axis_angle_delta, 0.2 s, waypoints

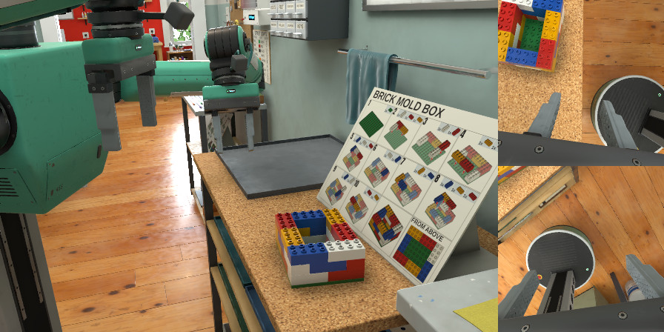R 382 -241 306, 0 0 -100, 0 -100 0, 110. L 460 38 196, 12 -38 -92, -96 -29 0, 50. Base. Camera 649 -786 451, -18 92 -33, 98 18 -5

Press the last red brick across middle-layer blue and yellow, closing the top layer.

done
